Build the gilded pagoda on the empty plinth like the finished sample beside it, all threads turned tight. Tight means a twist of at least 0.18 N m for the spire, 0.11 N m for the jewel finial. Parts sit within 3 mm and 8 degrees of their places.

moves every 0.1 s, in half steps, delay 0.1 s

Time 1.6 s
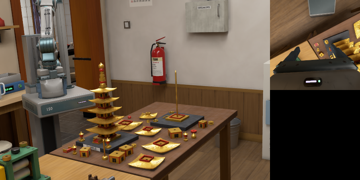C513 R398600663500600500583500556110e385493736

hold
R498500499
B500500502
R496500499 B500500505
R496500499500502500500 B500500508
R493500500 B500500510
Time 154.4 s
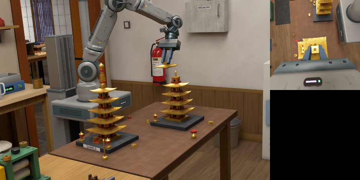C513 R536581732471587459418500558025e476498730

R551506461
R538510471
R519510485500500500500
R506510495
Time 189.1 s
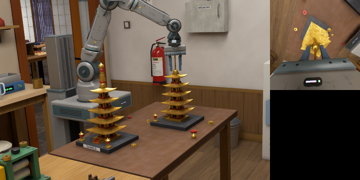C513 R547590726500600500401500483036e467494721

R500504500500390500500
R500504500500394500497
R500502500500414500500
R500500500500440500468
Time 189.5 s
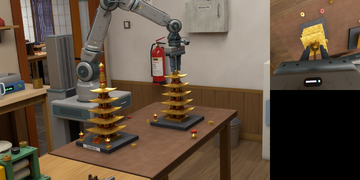C513 R547590726500600500441500420033e467495718

R500500500500470500500
hold
R498500499500498500500
R498500499500506500500
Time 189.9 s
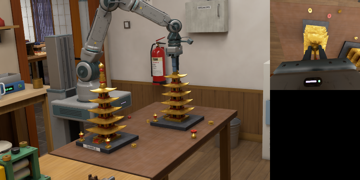C513 R547590726500600500457500410024e467495717

R498500499500544500500
R498500499500586500500
R500500500500610500500
R500500500500614500500
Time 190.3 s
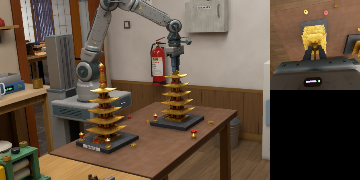C513 R547590726500600500426500433024e467494719

R500500500500614500500
R500500500500614500500
R500500500500614500500
R500500500501614498500
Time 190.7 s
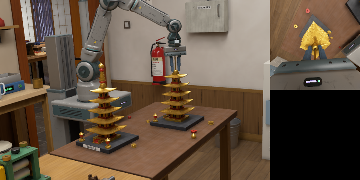C513 R547590726500600500400500507024e467494722

R501500498501614498500
R503500500501614498500
R503500500500614500500
R503500500500614500500
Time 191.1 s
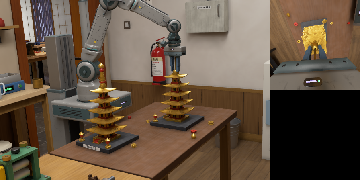C513 R547590726500600500436500577024e467494725

R503500500498616499500
R504500498500616497500
R502500497500614497500
R502498497501614498500
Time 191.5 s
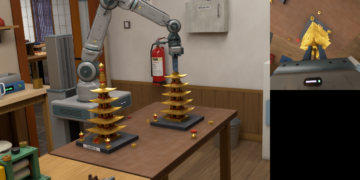C513 R547591726500600500512500599024e467494728

R502500497500616500500
R502500497500616500500
R502500497498616499500
R502498497498616499500
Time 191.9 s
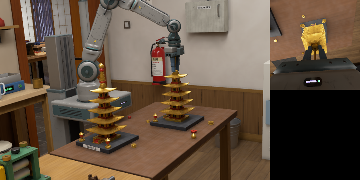C513 R547591727499600500580500560024e467494730

R502498497498614499500
R501500498501614498500e501500518
R500500500501616498500
R502500501500612500500
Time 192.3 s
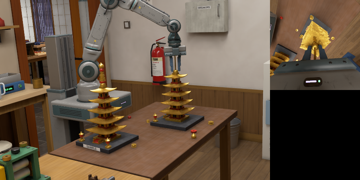C513 R547590726500600500599500484025e467494733

R503500500500588500500
R503500500501562498500
R503500500500534497500
R502500497
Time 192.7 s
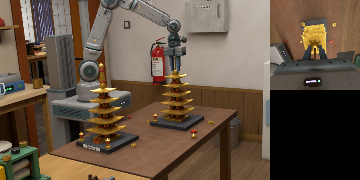C513 R547590726500600500575501434025e468494735

hold
hold
R501500498500524500500
R501500498500546500500
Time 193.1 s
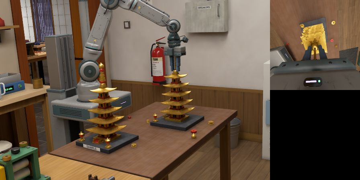C513 R547590726500600500572500431025e468494735

R501500498500546500500
R502500497500532500500
R502500497498516499500
hold
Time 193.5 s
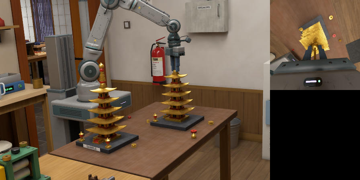C513 R547590727499600501550501414024e468494736

hold
R502500497500526500500
R502500497500548500500
R502500497500548500500
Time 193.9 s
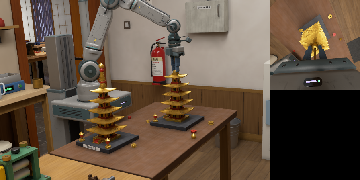C513 R547590727500600500540501408025e468494736

R501500496498534499500
R500500497498520499500
hold
hold
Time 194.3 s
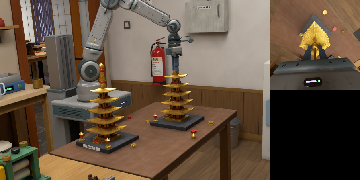C513 R547590727500600500520500402025e468494737

R500500497500500500510
hold
hold
R500500500
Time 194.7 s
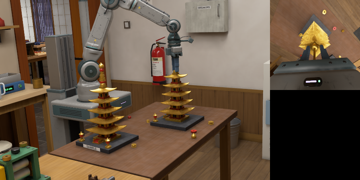C513 R547590726500600500519500402035e468494737

R500500500500492500500
R500498500500456500500
R500496500500418500500
R500496500500396500500
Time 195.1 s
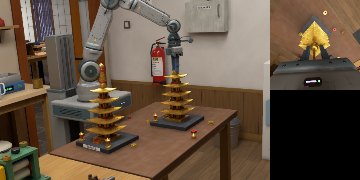C513 R547590726500600500538500408035e467494736

R500498500500392500500
R500498500500392500500
R500500500500392500500
R498502499500392500500
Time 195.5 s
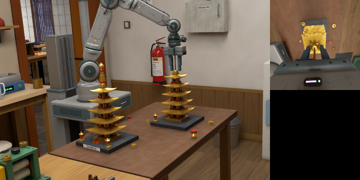C513 R547590726500600500592500460035e467494733

R500502500500392500500
R500502500498390499500
R500502500497394500497
R498502499499416502500
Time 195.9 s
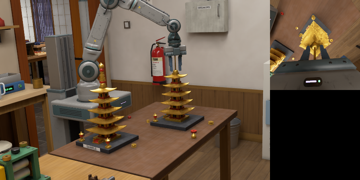C513 R547590726501600500593499536035e467494731

R500502500500442500466
R500500500500470500500
hold
hold
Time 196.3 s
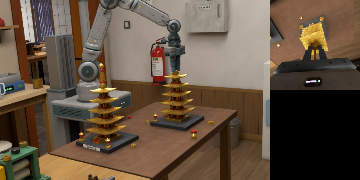C513 R547590726500600500575500566024e467494730

R498500499500504500500
R498500499500524500500
R498500499502544501500
R498500499502546501500
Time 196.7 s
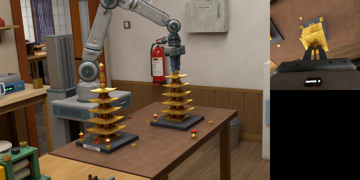C513 R547590726500600500582500558024e467494730

R500500500500536500500
hold
R500500500500508500500
hold
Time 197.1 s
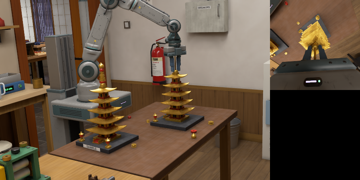C513 R547590726500600500591500541024e467494731

hold
R500500500500502500522
hold
hold
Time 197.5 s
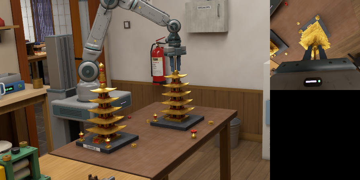C513 R547590726500600500592500540046e467494731

hold
hold
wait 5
R500480500
R500458500
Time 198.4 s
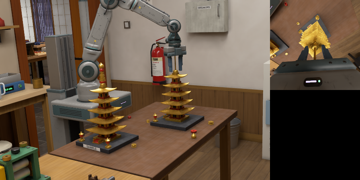C513 R547589726500600500592500540046e467494731

R500434500
R500424500
R502416497
R504424488503500502500
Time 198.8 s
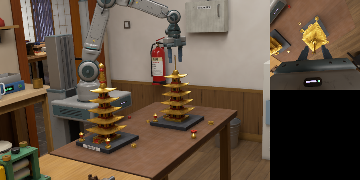C513 R547574726500600500592500540046e462492731

R517464452515500507500
R529514416526500512503
R537560400530500513500
R535582408530500513500
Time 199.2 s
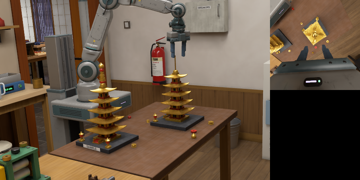C513 R552574712493599515592500540049e472496724

R527600425525500510500
R522614439520500507500
R517624452515500507500
R513626460514500505500
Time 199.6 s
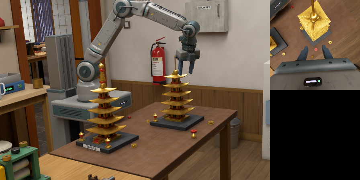C513 R557597699487594530592500540049e489508713

R514626463512502504500e565568459
R512628461509502505500
R514628463509500505500
R514628463512500504500
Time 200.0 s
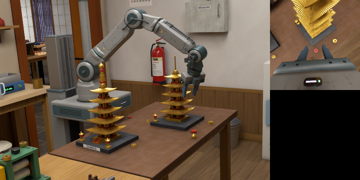C513 R560623691483591538592500540049e502524703

R515624461512500504500
R512616464510500503500
R510590475508500503500
R506560482506500502500
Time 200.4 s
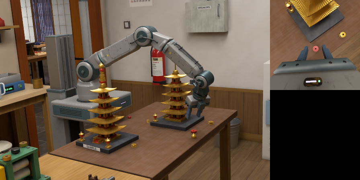C513 R562647684480587545592500540049e511544693

R503528492
R500510497
hold
hold
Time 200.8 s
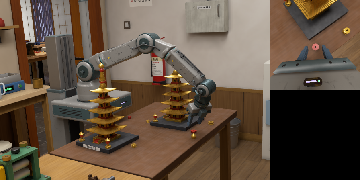C513 R563650683480586546592500540049e512548691

R497518508
R495538516
R495550516
R498546509
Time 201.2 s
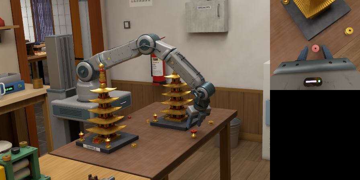C513 R562657685480586546592500540049e513551692

R498528503
R499510502
hold
R500498500500500500488
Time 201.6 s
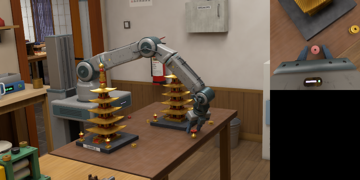C513 R562660686480586546592500540049e514553691

hold
hold
R500500500
R500500500500500500463
hold
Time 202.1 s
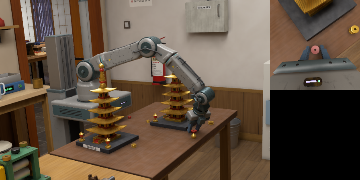C513 R562660686480586546592500540028e514553691

hold
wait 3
R500482500
R499458502
R497424508
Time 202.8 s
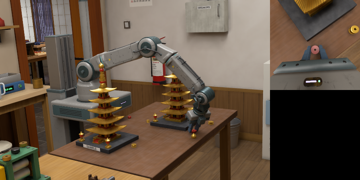C513 R562658686480587546592500540028e513550692

R493400515
R492378524
R490370530
R490366530
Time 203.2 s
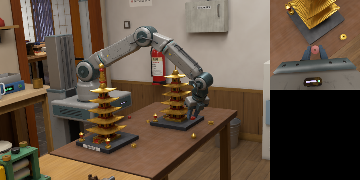C513 R561637690480587546592500540028e507533697

R490368530
R490368530
R488368531
R488368531
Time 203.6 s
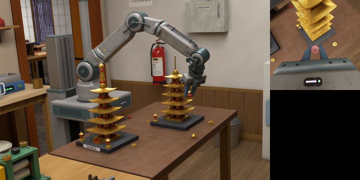C513 R558609696480587546592500540028e497518704

R488370536
R485374546
R479382560
R474394573500502500500
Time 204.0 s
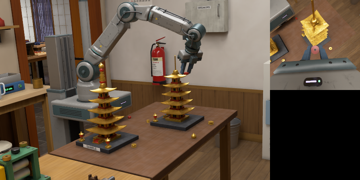C513 R555583704480587546592500540028e487507711

R472408579
R476434567
R482460547
R490484523
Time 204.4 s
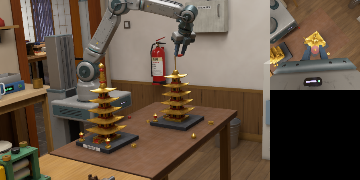C513 R550566719481587545592500539028e478499718

hold
hold
R501500498
hold
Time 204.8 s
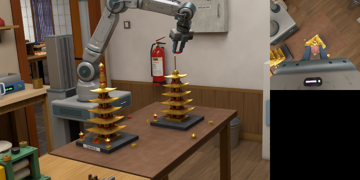C513 R549565721480587546592500539028e477499718

R500500500
R497500508
R491500521
R486500532
R484502538
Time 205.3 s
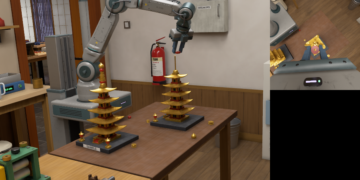C513 R548565723480587546592500539028e475498719

R488506529
R493506515
R498514503
R500524500
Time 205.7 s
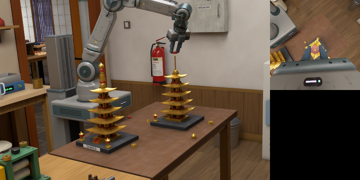C513 R546566728480587546592500539028e473497721

R500544500
R500566500
R501574498
R498566499
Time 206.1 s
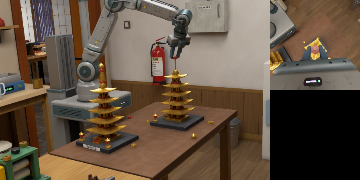C513 R546576728480587546592500539028e476498720

R498548499
R500532500
R500518500
hold
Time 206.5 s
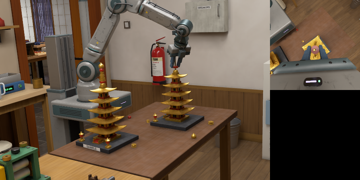C513 R546586728480587546592500539028e479500719

hold
hold
hold
R500500500500500500522
hold
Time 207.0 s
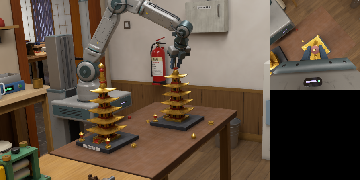C513 R546586728480587546592500539028e479500719

hold
hold
hold
hold
R500480500
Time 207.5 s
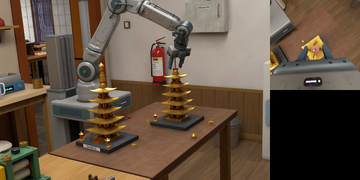C513 R546586728480587546592500539050e479500719

R500458500
R500434500
R503420500
R518416493500504500500
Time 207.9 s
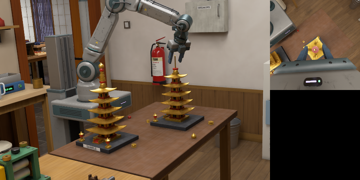C513 R546574728481587546592500539050e475498720

R538426484500512500500
R577456469502528501500
R609494457502538501500
R613546455500538500500
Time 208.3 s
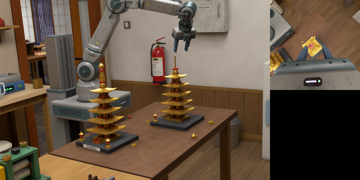C513 R560564723488587549597500523050e483503717

R594588464500532500497e571554484
R564618476501524498497
R545634481500516497500
R532640484498514499500
